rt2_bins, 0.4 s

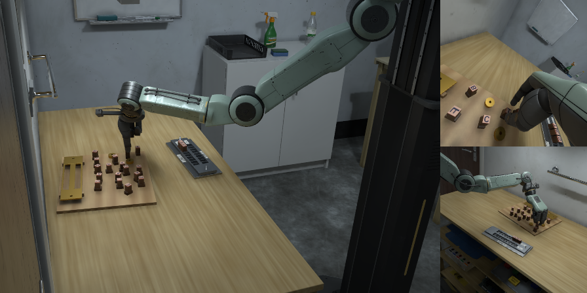R 680 -385 60, -1 -6 -100, -9 -99 6, 9, tips 19 36 149, 21 77 150, 8 52 90, -13 49 79. Base. Camera 795 1110 774, -26 -86 -43, -96 26 4

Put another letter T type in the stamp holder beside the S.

0 129 128 118 128 128 128 234 128 128 128 128 128 128 128 128 128 128 128 128 128 128 128
